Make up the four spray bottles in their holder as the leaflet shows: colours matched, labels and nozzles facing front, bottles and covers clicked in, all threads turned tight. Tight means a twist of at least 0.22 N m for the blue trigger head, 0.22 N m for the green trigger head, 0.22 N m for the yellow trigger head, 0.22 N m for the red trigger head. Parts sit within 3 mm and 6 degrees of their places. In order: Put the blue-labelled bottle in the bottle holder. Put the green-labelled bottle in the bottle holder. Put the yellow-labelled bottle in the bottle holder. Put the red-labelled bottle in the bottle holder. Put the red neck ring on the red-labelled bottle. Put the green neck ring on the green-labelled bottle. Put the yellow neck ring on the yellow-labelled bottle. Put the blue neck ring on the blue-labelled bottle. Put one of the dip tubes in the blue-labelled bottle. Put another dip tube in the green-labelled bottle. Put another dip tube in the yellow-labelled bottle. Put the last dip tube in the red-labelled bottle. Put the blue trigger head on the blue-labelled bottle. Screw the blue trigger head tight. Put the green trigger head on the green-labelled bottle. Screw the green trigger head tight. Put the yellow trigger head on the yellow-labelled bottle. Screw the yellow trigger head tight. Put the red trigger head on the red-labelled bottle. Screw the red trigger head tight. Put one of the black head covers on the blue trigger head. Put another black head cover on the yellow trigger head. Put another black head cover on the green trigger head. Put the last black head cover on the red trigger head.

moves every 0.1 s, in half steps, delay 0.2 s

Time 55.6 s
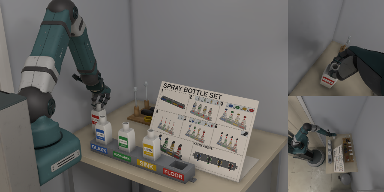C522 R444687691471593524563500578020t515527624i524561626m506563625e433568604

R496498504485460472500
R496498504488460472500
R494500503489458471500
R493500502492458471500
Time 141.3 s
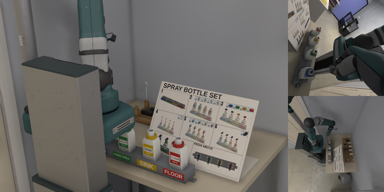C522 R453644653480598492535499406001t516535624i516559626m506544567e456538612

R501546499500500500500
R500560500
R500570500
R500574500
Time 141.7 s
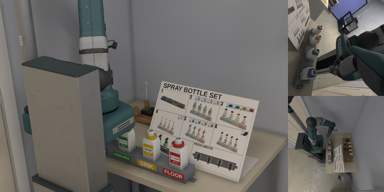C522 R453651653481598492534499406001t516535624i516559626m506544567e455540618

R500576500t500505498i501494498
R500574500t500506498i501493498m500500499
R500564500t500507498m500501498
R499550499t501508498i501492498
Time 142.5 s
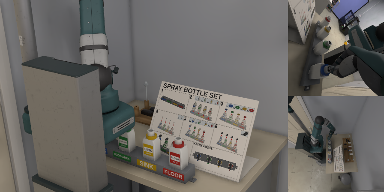C522 R453679653481598491534498406001t515535624i516558626m506545565e453550639

Rt501504499
Ri500496499m500499503
hold
hold
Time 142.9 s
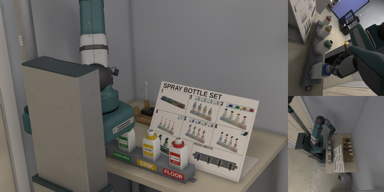C522 R453680653481598492534499406001t516535624i516558625m506544566e453551641

Rt500502500i500498500
Rt500499500i501500500m500500499
Rt500498500i500502500
Rt500496500i500504500
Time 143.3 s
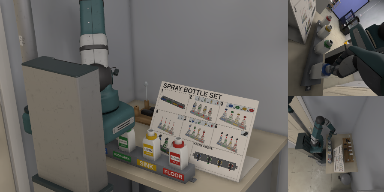C522 R453680653481598492534499406002t516534624i516559626m507543567e453551641

hold
Rt500497500m500500501
Rm500500502
Ri500501500
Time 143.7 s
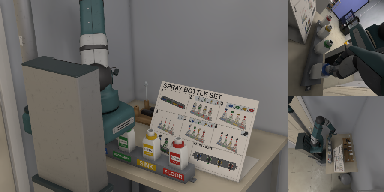C522 R453680653481598492534499406007t515531625i516562626m507543566e453551641

Ri499501500m500500502
Rm500500502
Rt500496500i500504500m500500502
R500498500m500500502
R501486501501500501500i500503500m500500502
R501468501503496503500t500499500m500500502
R509460514509492514500m500500502
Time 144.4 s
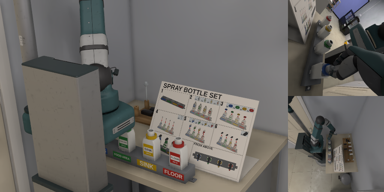C522 R453680653481598492534499406012t515527624i516566626m507543570e453551641

R522462537518484525500m500500502
R535468565525476532500m500500502
R544476585532468533500
R544484593535462530500
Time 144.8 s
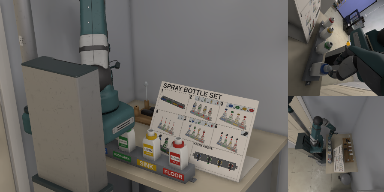C522 R455673657472596497539509409014t515526624i515567626m507543572e456546633

R543490598538456524500
R541494599539450520500
R540496598539446514500
R539498596541442509500
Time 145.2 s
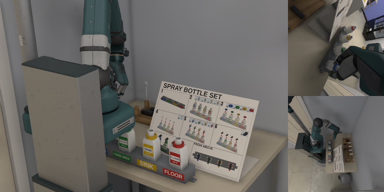C522 R464669676451587509557540428014t515526624i515568626m507543574e462545631

R536500596541440503500
R536500596541438497500
R536502596541436492500
R539504596541436486500
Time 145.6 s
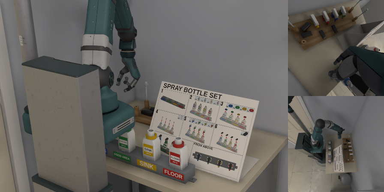C522 R473668696441580509575559470014t515526624i515568626m507543574e467547634

R539504596539436482500
R539506596537438478500
R540508595536440473500
R538510591533446471500
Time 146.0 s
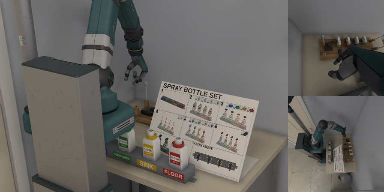C522 R481668716445583504581553523014t515526624i515568626m507543574e470551640

R537510584532450469500
R532512574526458469500
R527514561523464472500
R521516547518470475500
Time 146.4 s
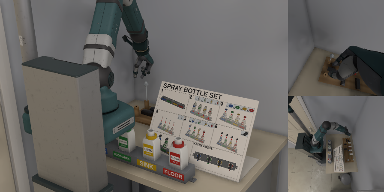C522 R489670733459591504574530561014t515526624i515568626m507543574e473557647

R514518535515476478500
R509518522512484484500
R505514513508490491500
R503510506504496496500
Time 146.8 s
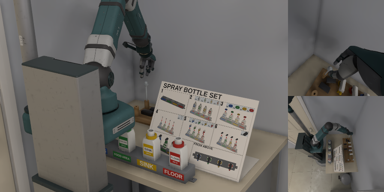C522 R496673746478597509558506581014t515526624i515568626m507543574e475563652

hold
R500502500
hold
hold
